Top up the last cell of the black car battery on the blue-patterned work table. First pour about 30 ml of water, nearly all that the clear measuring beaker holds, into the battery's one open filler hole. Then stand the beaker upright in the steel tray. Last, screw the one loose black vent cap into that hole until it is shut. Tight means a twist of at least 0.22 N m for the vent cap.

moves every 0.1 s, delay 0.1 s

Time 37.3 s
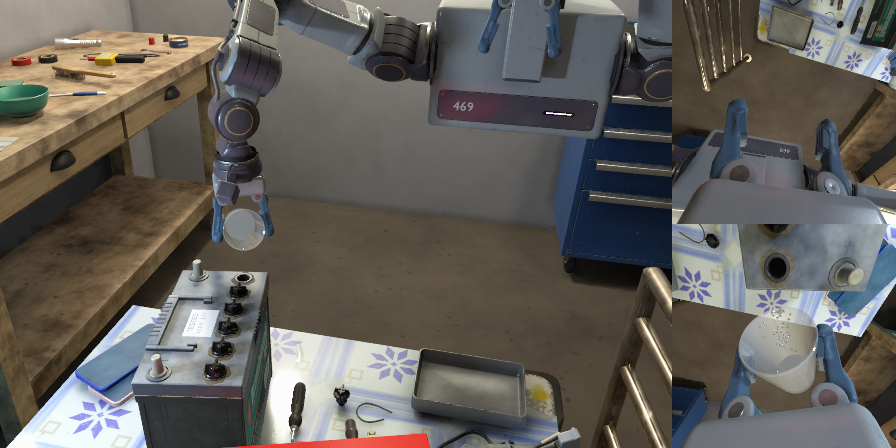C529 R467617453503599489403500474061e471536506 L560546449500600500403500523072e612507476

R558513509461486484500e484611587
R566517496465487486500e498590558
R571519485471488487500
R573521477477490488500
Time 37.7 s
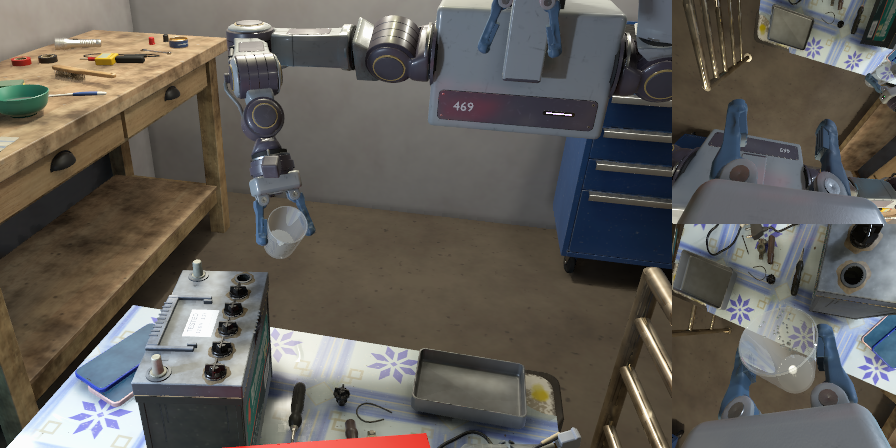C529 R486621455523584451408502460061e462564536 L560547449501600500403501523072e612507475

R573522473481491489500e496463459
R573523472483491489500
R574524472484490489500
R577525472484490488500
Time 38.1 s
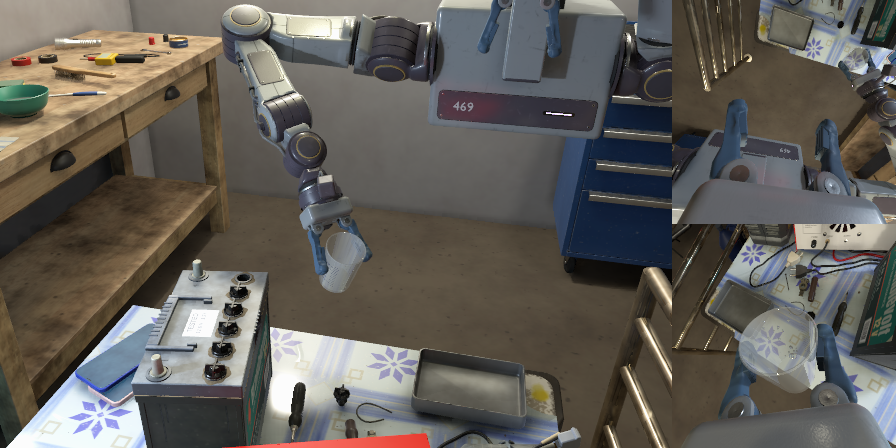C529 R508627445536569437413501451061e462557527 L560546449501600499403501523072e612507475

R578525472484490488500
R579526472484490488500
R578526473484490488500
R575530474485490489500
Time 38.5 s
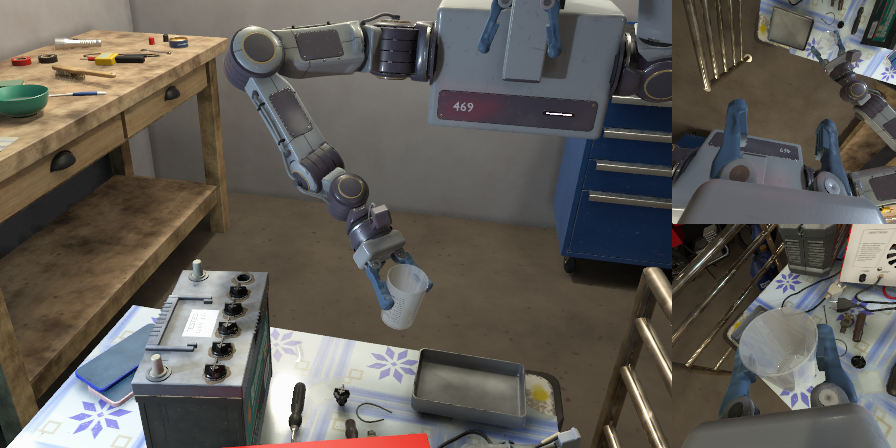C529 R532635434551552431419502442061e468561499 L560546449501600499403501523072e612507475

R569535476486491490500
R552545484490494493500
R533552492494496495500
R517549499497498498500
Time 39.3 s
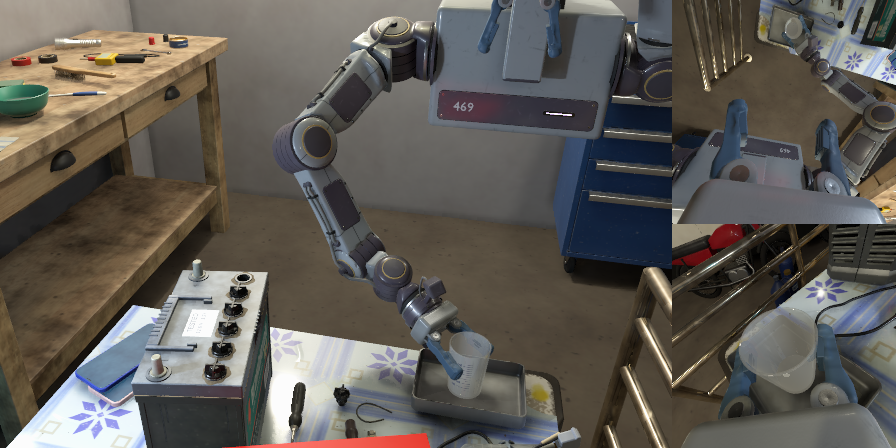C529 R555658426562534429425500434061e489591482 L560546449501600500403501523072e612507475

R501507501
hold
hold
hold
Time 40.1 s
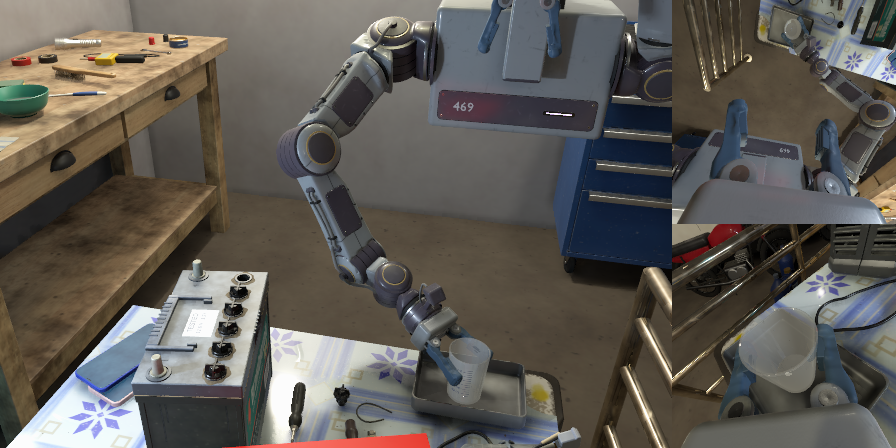C529 R555660426562534430425500434064e490594482 L560546449501600500403501523072e612507475

hold
hold
hold
hold
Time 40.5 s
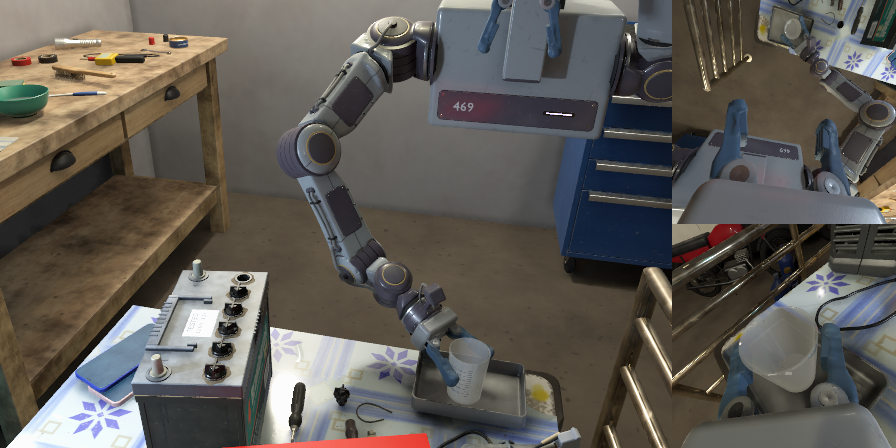C529 R555660427562534430425500434072e490594482 L560546449501600500403501523072e612507475

R494494506
R487488514
R475480524500497503500
R466475529501493506494
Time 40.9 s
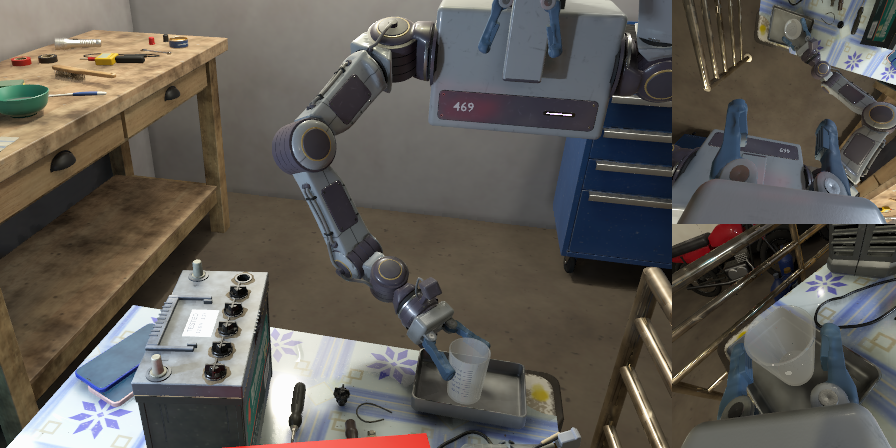C529 R553658429562535430425500434072e488592483 L560546449501600500403501523072e612507475

R463476520502485516500
R464482507504476525488
R464487496505468533500
R462490490506465537495
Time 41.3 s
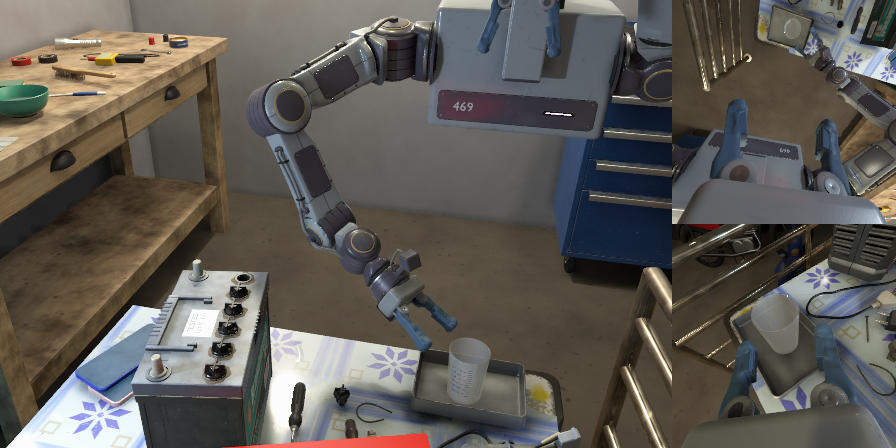C529 R541651435566548442439489421060e478578485 L560547449500600500403500523072e612507475

R458492488506463540500
R456495487506463541492
R454502485506463541500
R452509484506463541491
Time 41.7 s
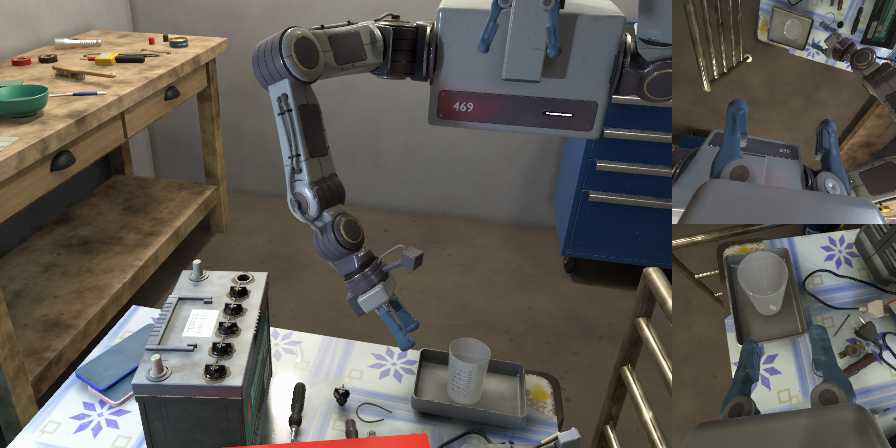C529 R529650432557577471484477404048e483557478 L560546449501600499403501523072e612507475

R451515483506464541500
R453518483506466539494
R459518484505470534500
R466516486504475528500
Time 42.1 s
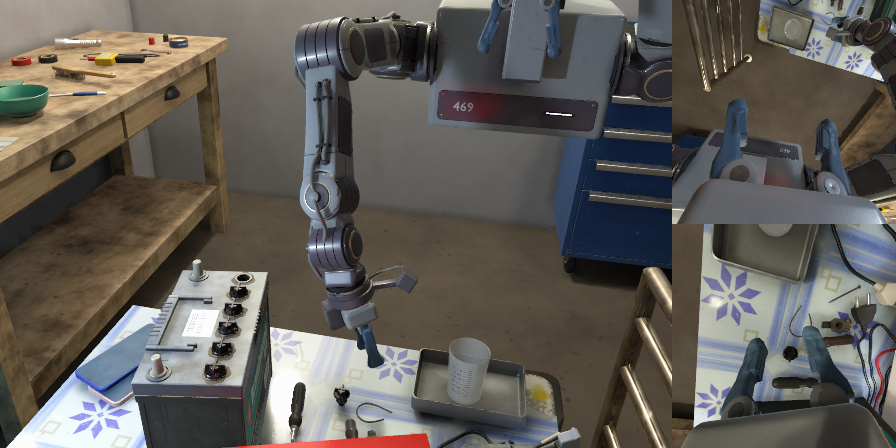C529 R513655427525597494530486406038e499551469 L560546449501600499403501523072e612507475

R475512489503481522500
R483508492502486516500
R490504495
hold
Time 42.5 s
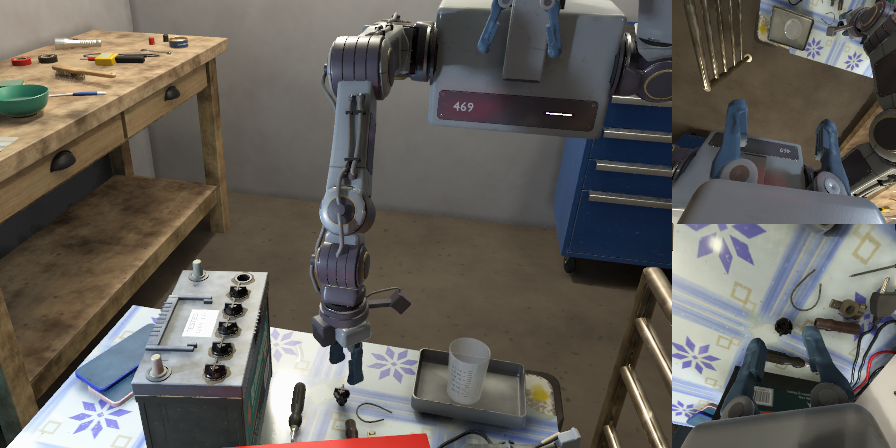C529 R505658424503600500551499414038e510555464 L560546449501600500403501523072e612507475

hold
hold
hold
R499508500500499501500
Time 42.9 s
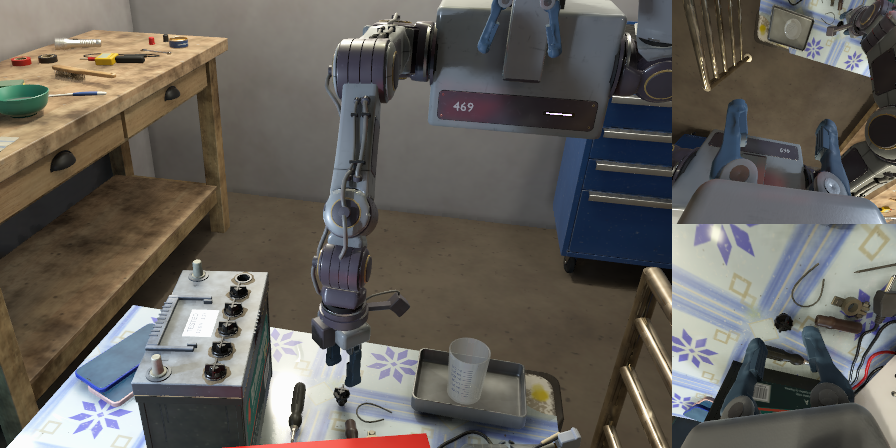C529 R505659423500600500553500415038e512556463 L560546449501600500403501523072e612507475

R499516500
R499521501
R499522501499499500500
R499520501
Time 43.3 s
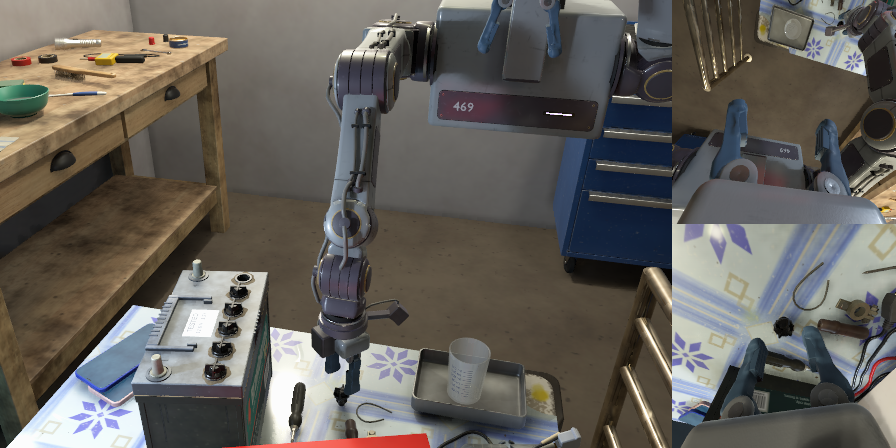C529 R504664423500600500554501416038e512560463 L560546449501600500403501523072e612507475

R499517500499499500463
R500511500
R500506500500500500500
hold
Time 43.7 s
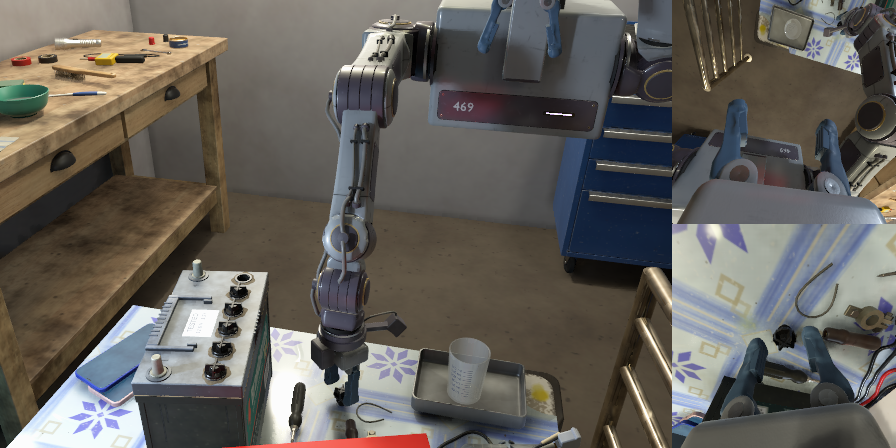C529 R504669424500600500555500416035e512565463 L560546449501600500403501523072e612507475

hold
hold
hold
hold
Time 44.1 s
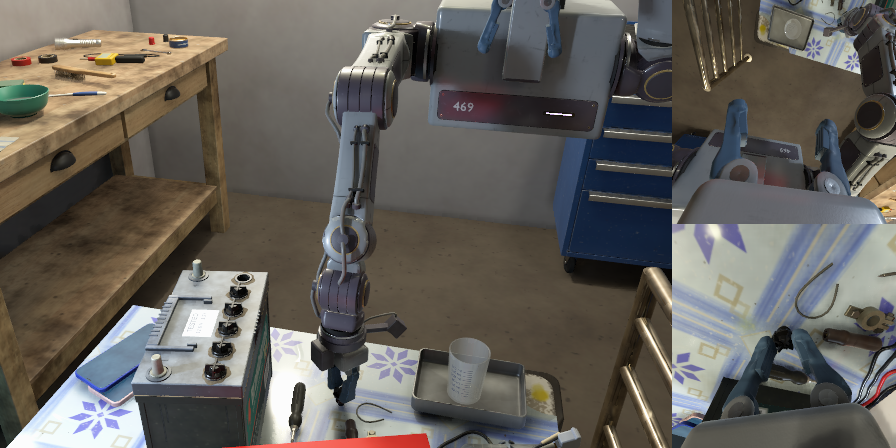C529 R504669424500600500554500416017e512566463 L560546449501600500403501523072e612507475

hold
hold
hold
hold
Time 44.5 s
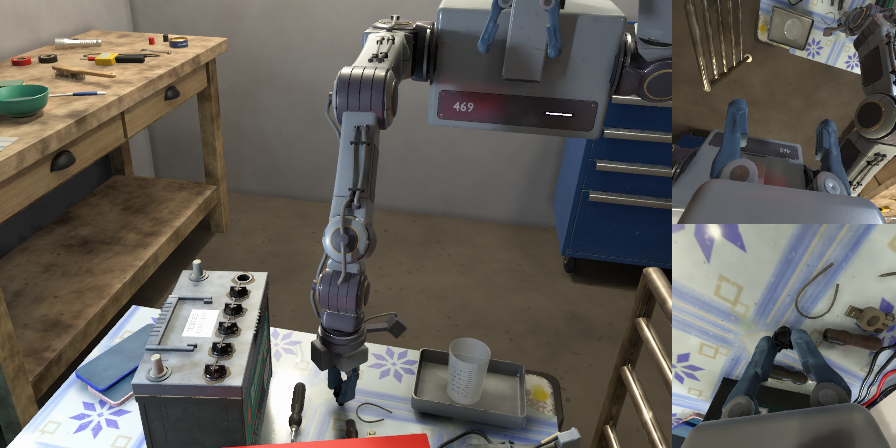C529 R504669424500600500554500416016e512566463 L560546449501600500403501523072e612507475

R500496500500495500500
R500491500500488500500
R500484500500479500500
R501477500500471500500
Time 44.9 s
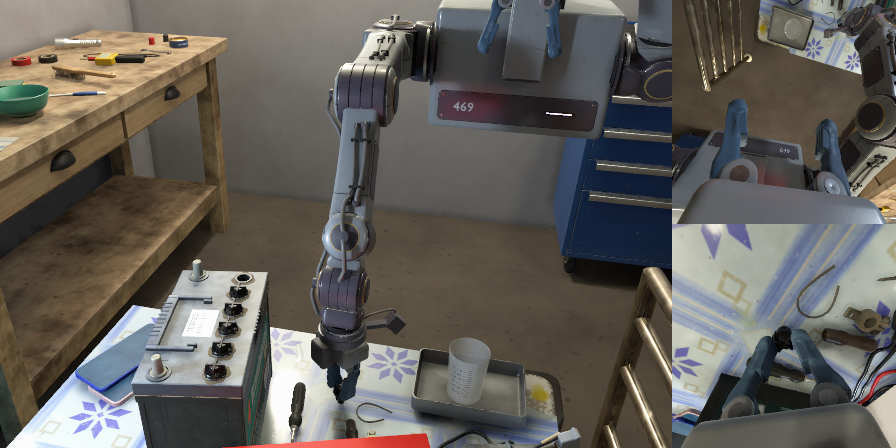C529 R504667424500600500561500420016e512565463 L560546449501600500403501523072e612507475

R500470500501461500500
R499463500501453500500
R498457500501444500500
R496453501501439500500
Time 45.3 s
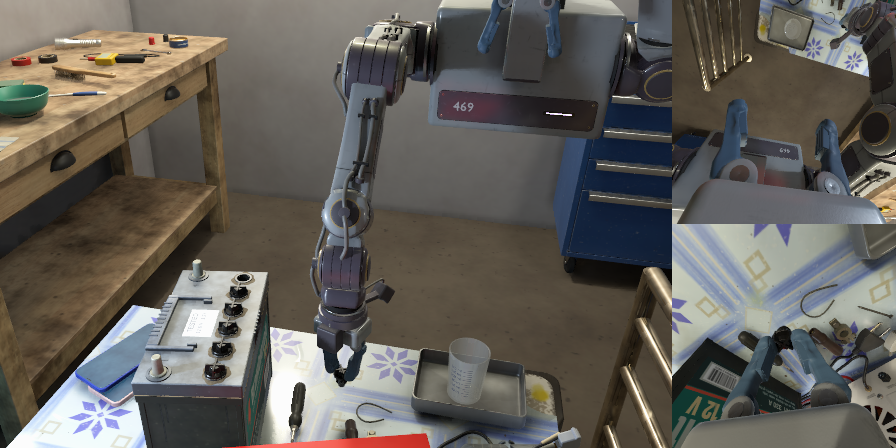C529 R504657423500600499589500454016e515556463 L560546449501600500403501523072e612507475

R495450502501435500500
R494449503501434500500
R494449502501434500500
R494449502501433500500
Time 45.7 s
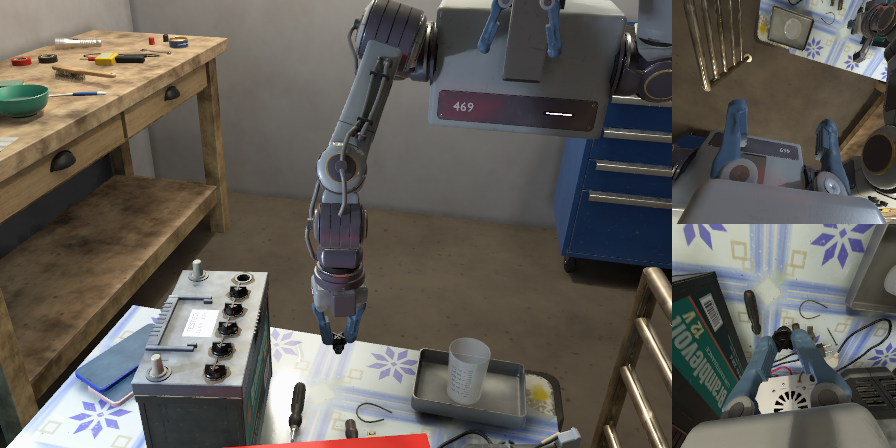C529 R502641424500600499597500524016e520544464 L560546449501600500403501523072e612507475

R492451503501433500500
R488454504501433500500
R479460507501433500500
R471466510501433500500
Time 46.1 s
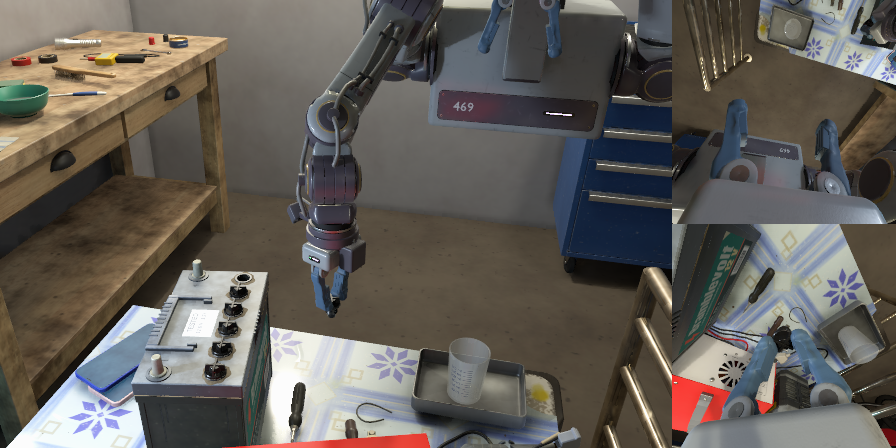C529 R499626425500600500555500584016e525535467 L560546449501600500403501523072e612507475

R464470512501433500500
R460474513500433500500
R458479514500434500500
R457485514500435500500
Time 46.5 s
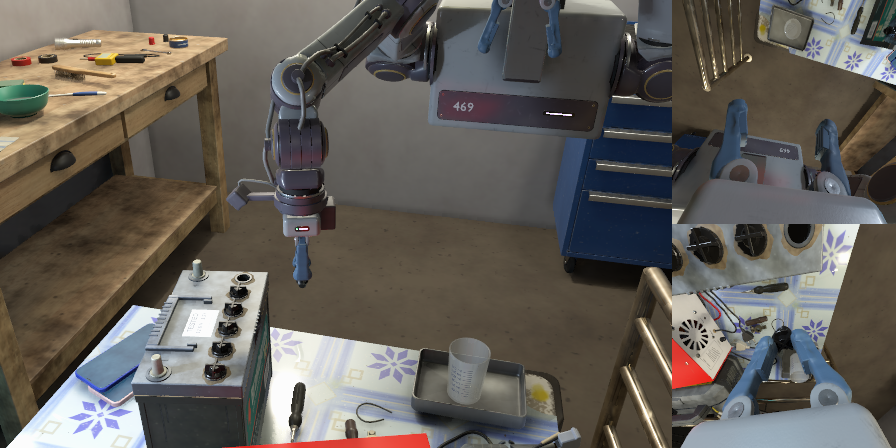C529 R488616429500600500483500598016e523532469 L560546449500600500403501523072e612507475

R459493514500439500500
R462500513500445500500
R468505511500454500500
R473506509500462501500
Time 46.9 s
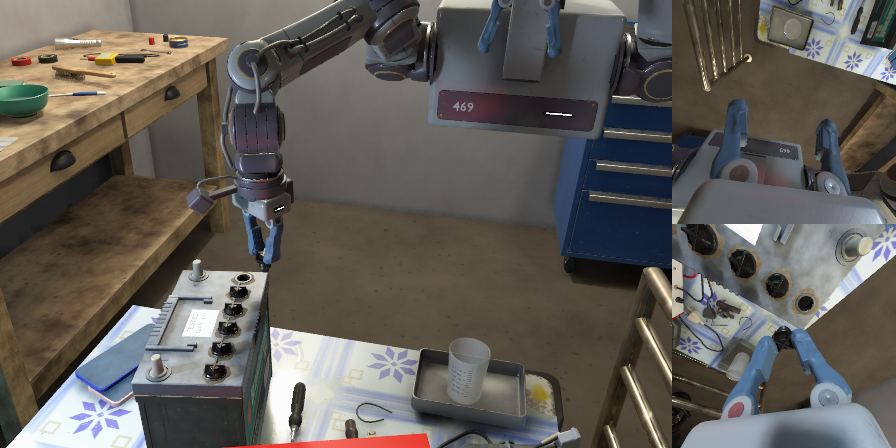C529 R475614433500600500425500566016e516535468 L560546449500600500403501523072e612507475

R480505507500472501500
R486504505500480501500
hold
R496501501500495500500
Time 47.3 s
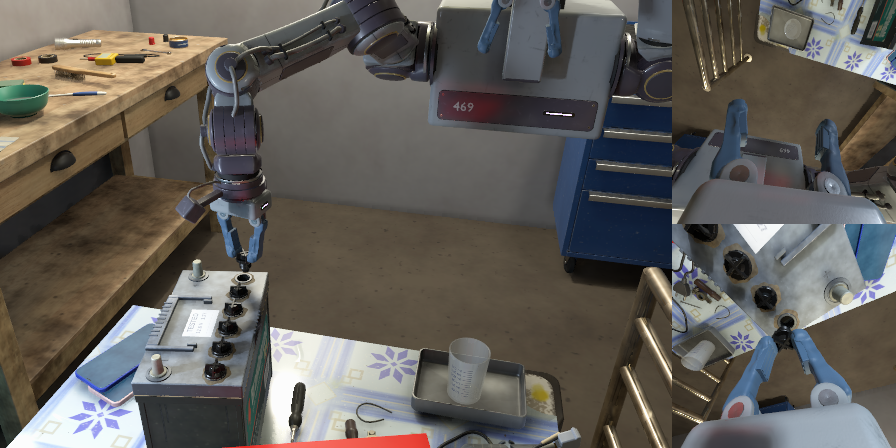C529 R469615435500600500408500540016e511538468 L560546449500600500403501523072e612507475

R499501500500498500500
hold
hold
hold
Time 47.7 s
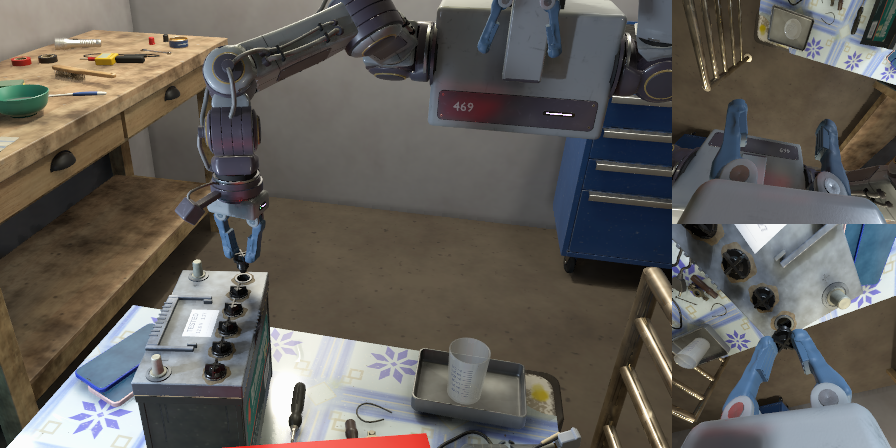C529 R468616435500600500407500537016e511539468 L560546449501600500403501523072e612507475

R500504500
R500508500
R500511499
R500511499
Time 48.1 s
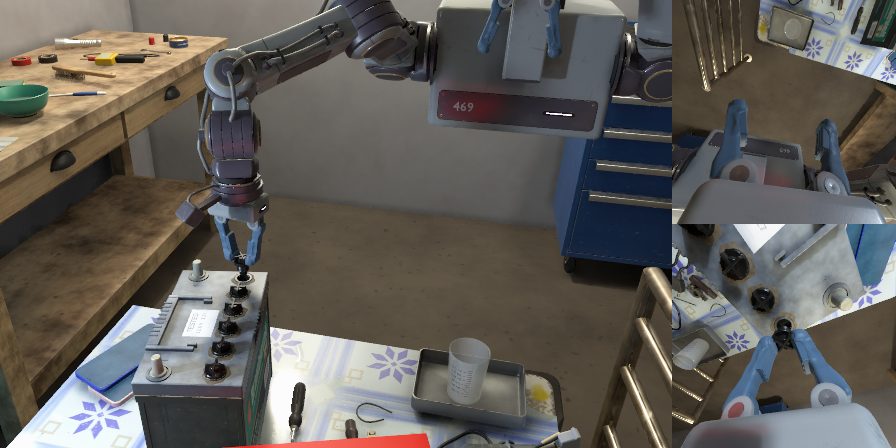C529 R468617435500600500407500537016e511540468 L560546449501600500403501523072e612507475

R500510500
R500509500
R500508500
R500508500
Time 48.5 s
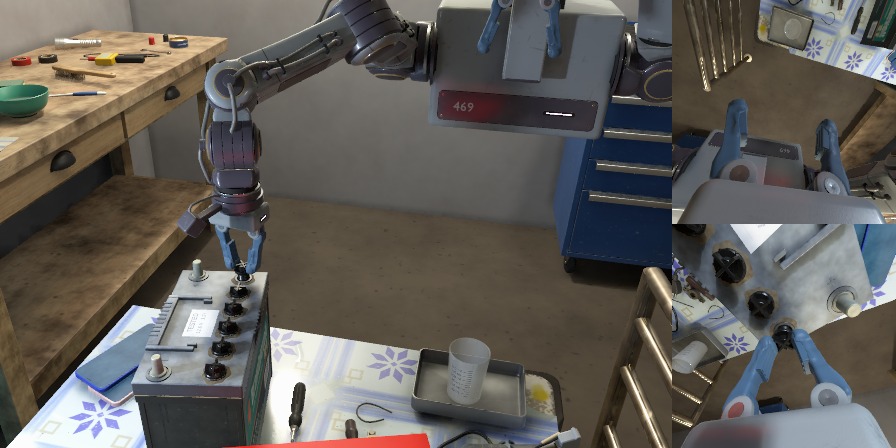C529 R468620435500600500407500537016e511542467 L560546449501600500403501523072e612507475

hold
hold
R500501499499500499500
hold
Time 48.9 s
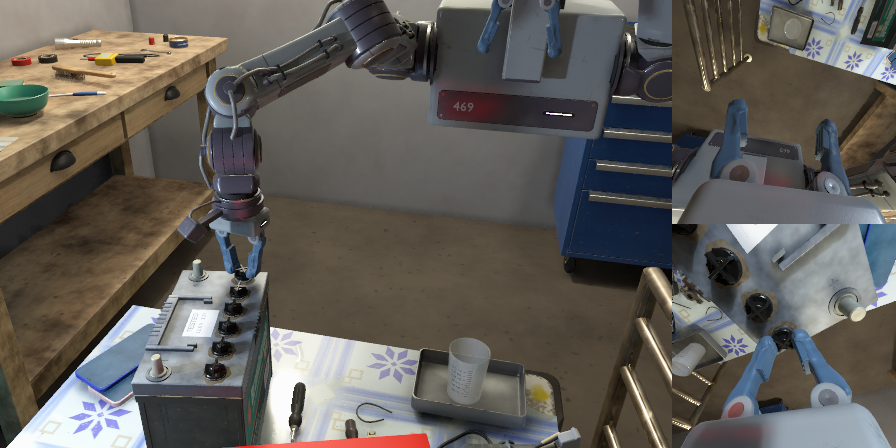C529 R468622436500600500407500537016e511543467 L560546449501600500403501523072e612507475

hold
hold
R500500499500506500500
R500501499500517500500
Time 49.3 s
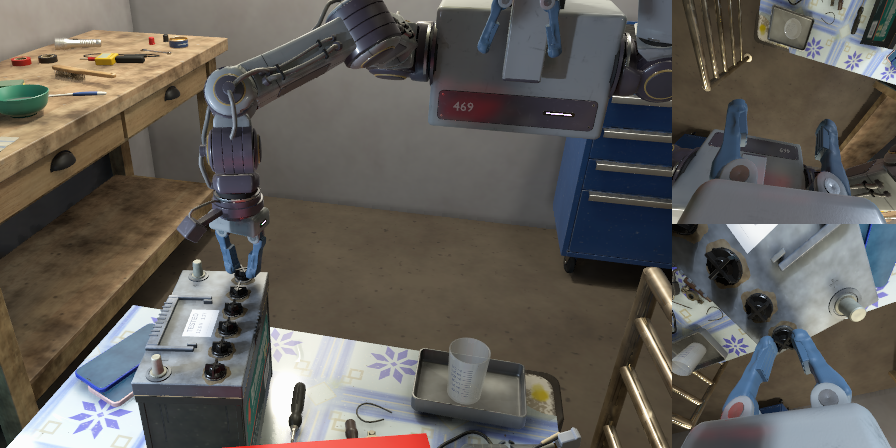C529 R468622436500600500407500538016e510543467 L560547449501600500403501523072e612507475

R500501499500534500500
R500501499500552499500
R500501499500564499500
R500501499500571499500
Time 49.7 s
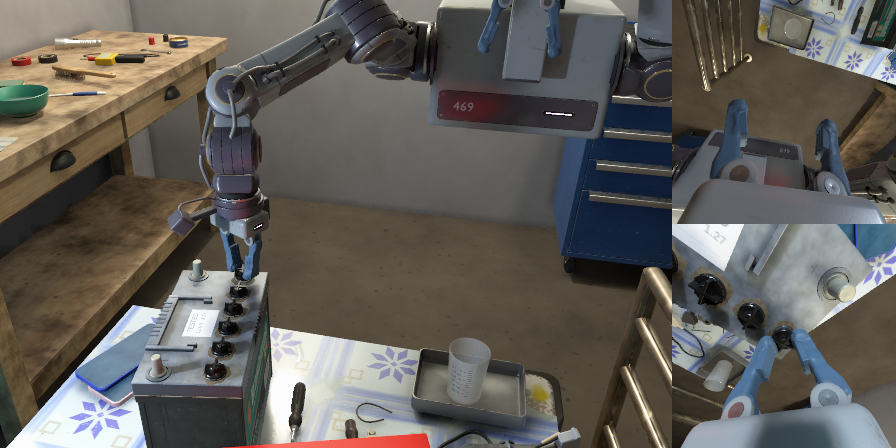C529 R468622435500600499429500570016e510541467 L560547449501600500403501523072e612507475

R500501499500574500500
R500501499500575499500
R500500499500575499500
R500501499500575499500
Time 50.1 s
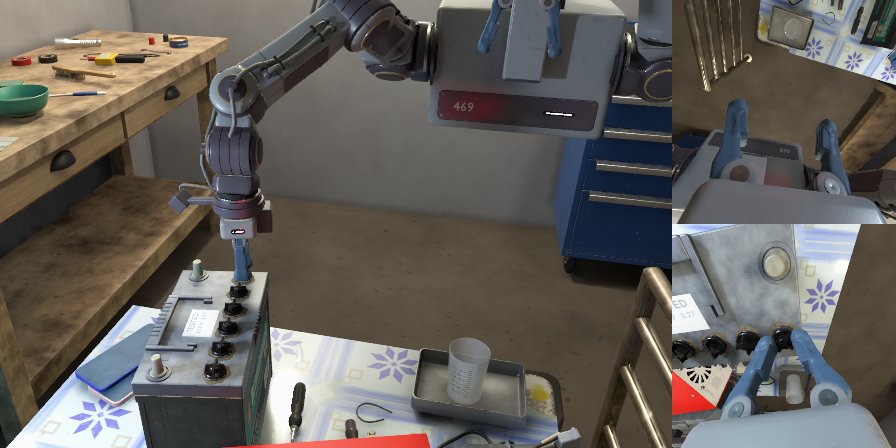C529 R468622435500600500503500600016e508537470 L560547449501600500403501523072e612507475

R500501499500575499500
R500501499500575499500
R500500499499575499500
R500501500499575500500
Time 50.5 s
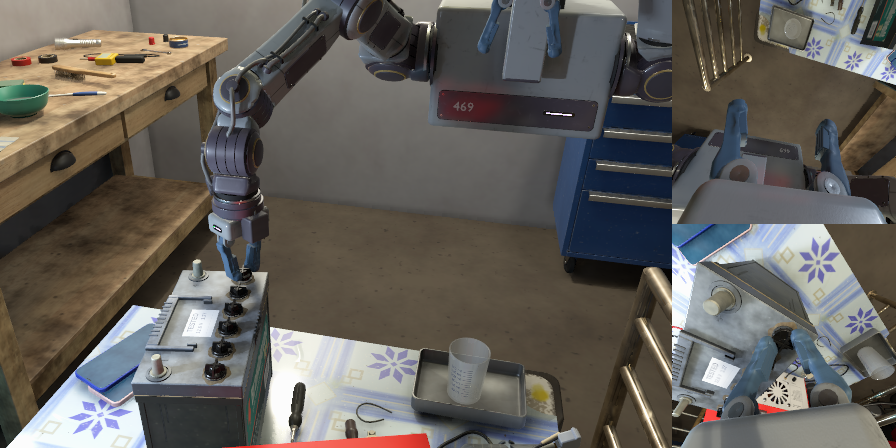C529 R468622435500600500576500565016e505534472 L560547449501600500403501523072e612507475

R500501500499575500500
R500501500499575499500
R500501500499575499500
R500500500500575500500
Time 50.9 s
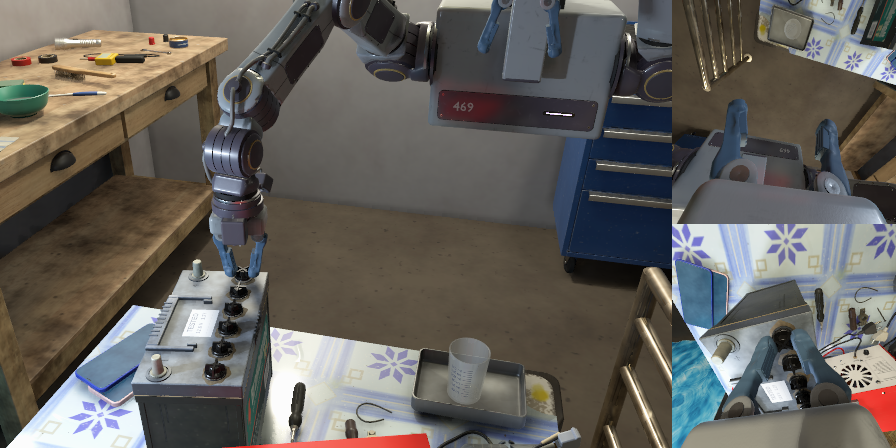C529 R468622435500600500599500486016e501531476 L560546449500600500403501523072e612507475

R500501500500574500500
R500501500499574500500
R500501500499574500500
R500501500499574500500
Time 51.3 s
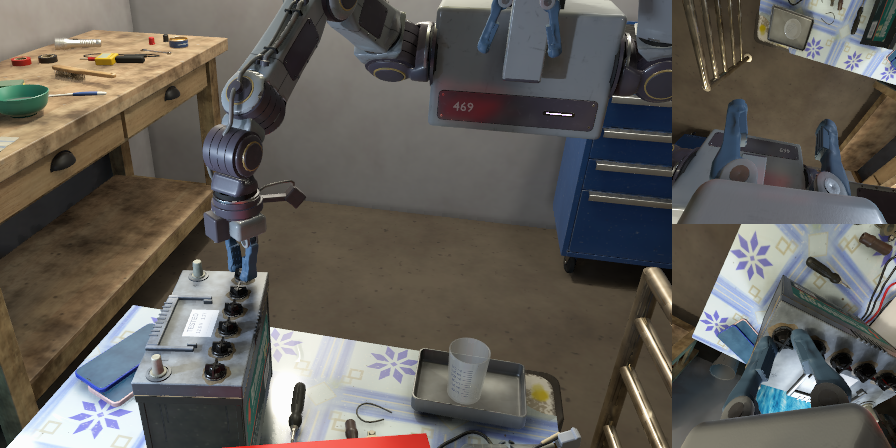C529 R468623435500600500556500417016e497530479 L560546449500600500403501523072e612507475

R501501500500575500500
R501501500500575500500
R501501500500575500500
R501501500499574500500
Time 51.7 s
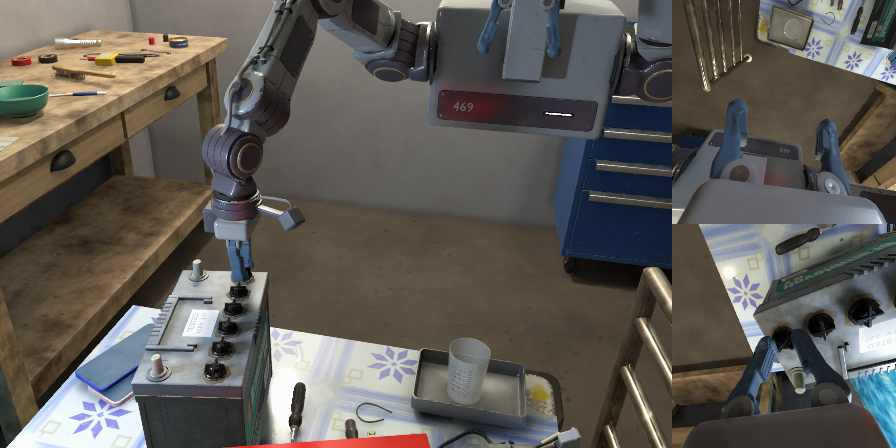C529 R468623435500600500476500403016e492531481 L560546449500600500403501523072e612507475

R501501500500574500500
R501501500500574500500
R501502500500574500500
R501501499500574500500
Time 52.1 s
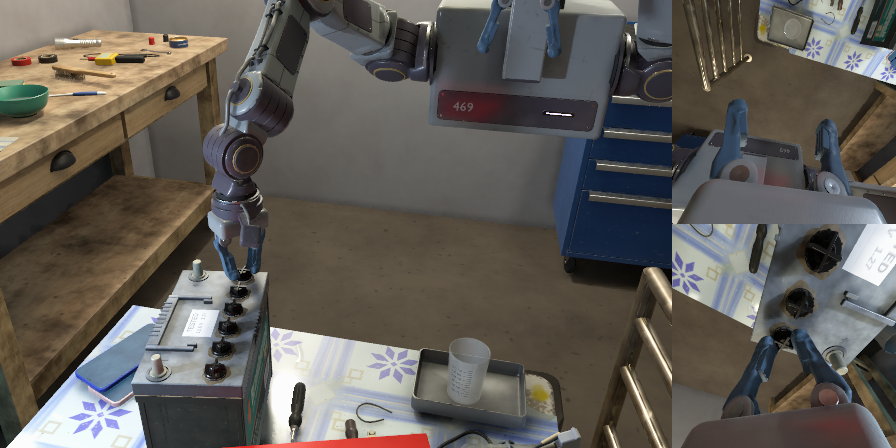C529 R468623436500600500412500453016e488533484 L560546449500600500403501523072e612507475

R501501499500568500500
R501501499500557500500
R501501499500541500500
hold
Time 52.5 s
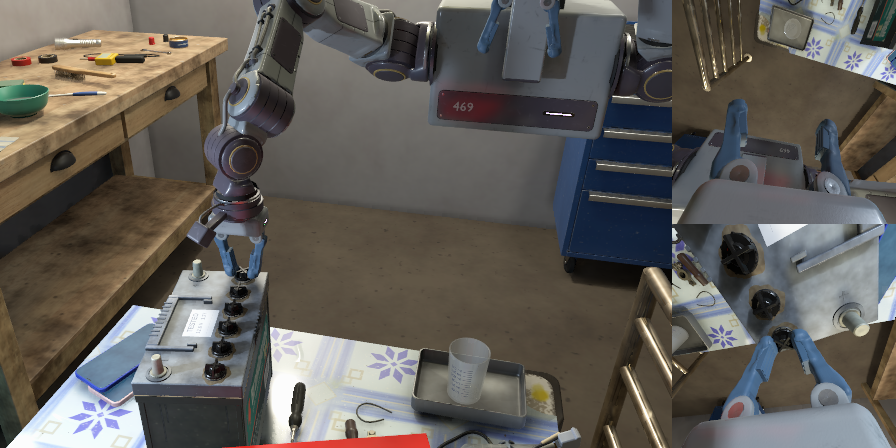C529 R468623436500600500403500524016e484536485 L560546449501600500403501523072e612507475

R500501499500510500500
hold
R500501499500501500500
hold
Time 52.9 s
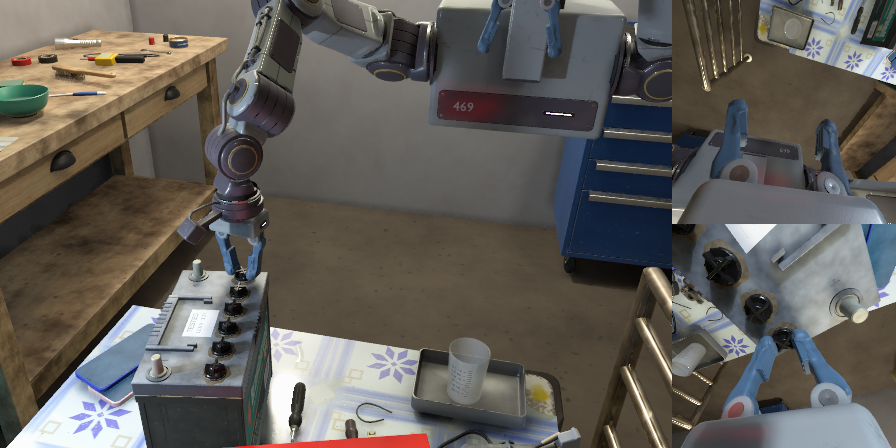C529 R468623436500600500407500538016e483537486 L560546449501600500403501523072e612507475

hold
R500500500500500500500
hold
hold
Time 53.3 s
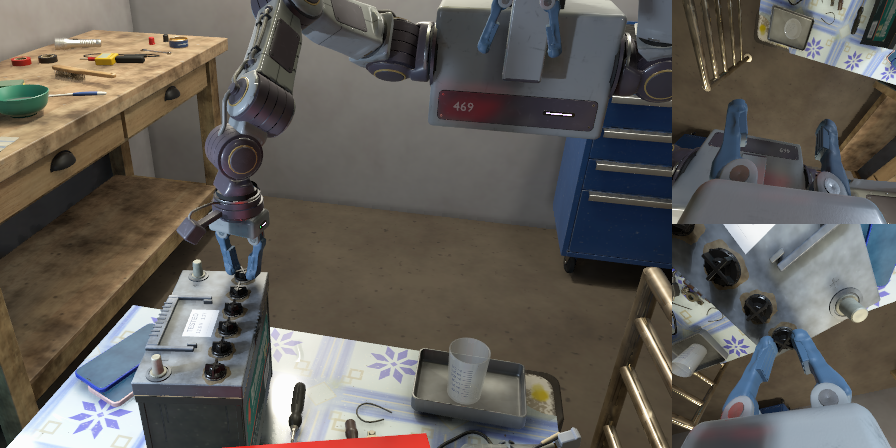C529 R468623436500600500408500538016e483537486 L560547449501600500403501523072e612507475

hold
R500500500500500500511
hold
hold
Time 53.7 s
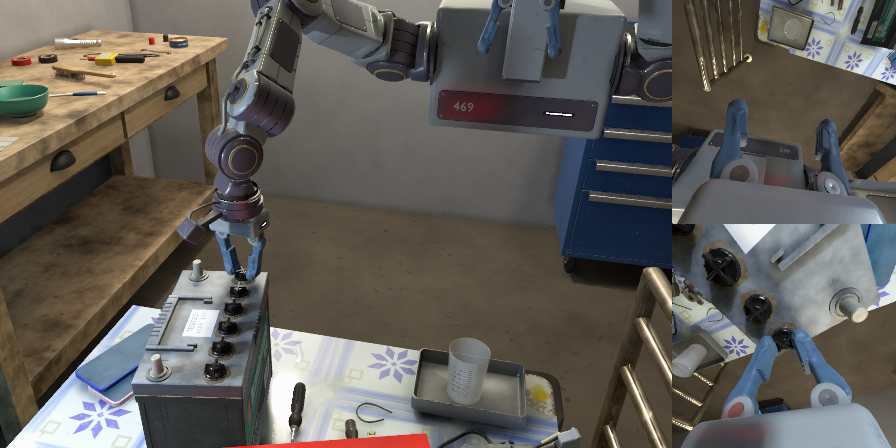C529 R468623436500600500408500538017e483537486 L560546449501600500403501523072e612507475

hold
R500500500500499500500
R500498500500491500500
R501495499500481500500
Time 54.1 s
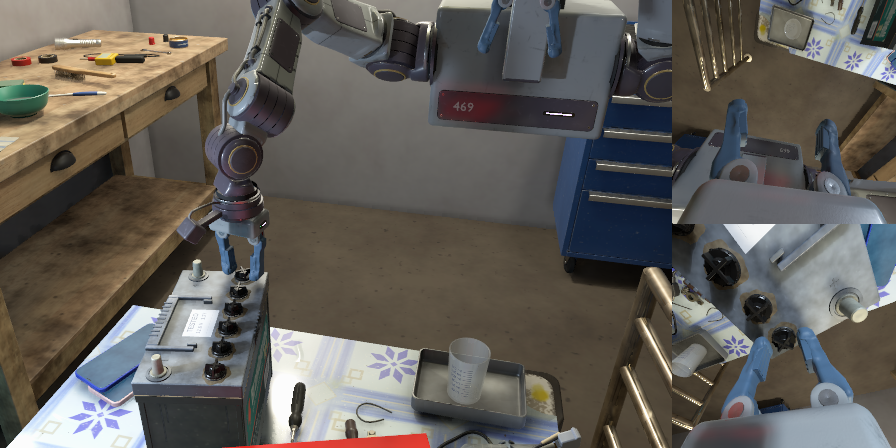C529 R468623436500600500407500538027e483537486 L560546449501600500403501523072e612507475

R501493499500462500500
R500492500500445500500
R500494500500432500500
R500497500500426500500
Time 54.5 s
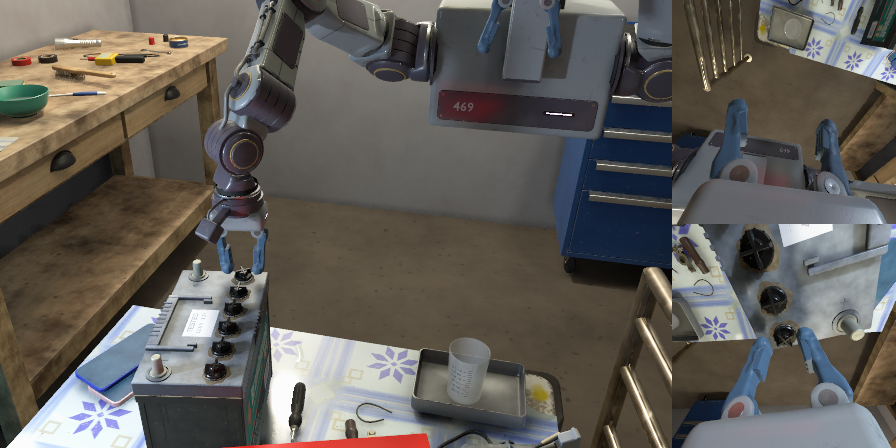C529 R468621435500600499400500494027e485535486 L560546449501600500403501523072e612507475

R500499500500423500500
R500499500500423500500
R499499500500423500500
R499500500500423500500
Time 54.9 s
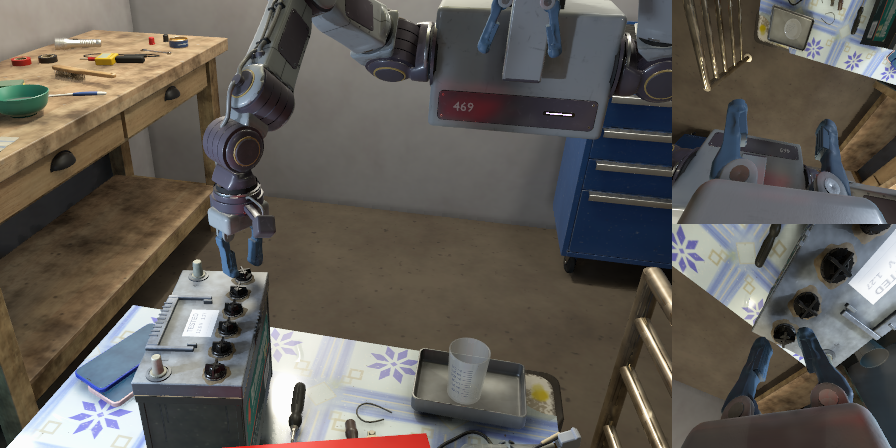C529 R468620435500600500439500421027e489531484 L560546449501600500403501523072e612507475

R500500500500422500500
R500501500500422500500
R500503500500422500500
R500505500500423500500
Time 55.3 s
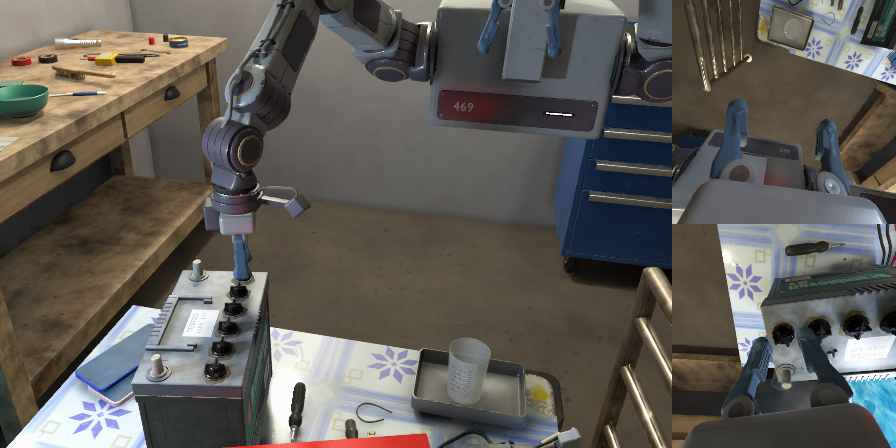C529 R468620435500600500522500402027e493529482 L560546449501600500403501523072e612507475

R500506500500429500500
R500506500500438500500
R500505500500454500500
R500504500500470500473
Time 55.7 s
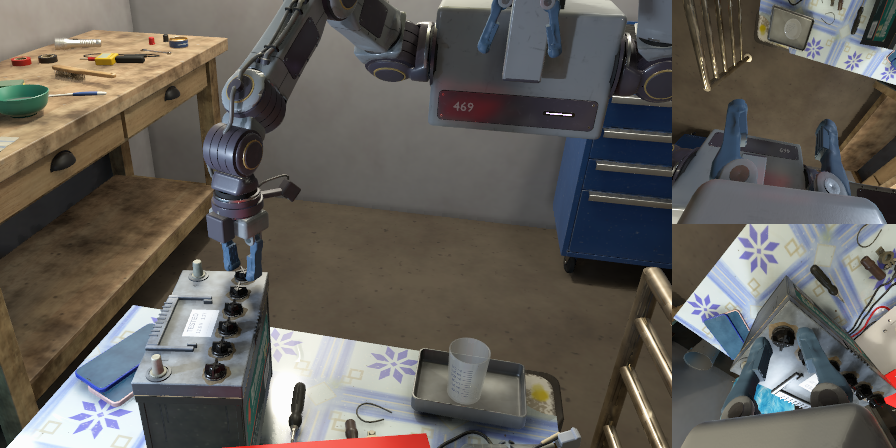C529 R468622435500600500584500445027e497530479 L560546449501600500403501523072e612507475

hold
hold
R500500500499498500500
hold
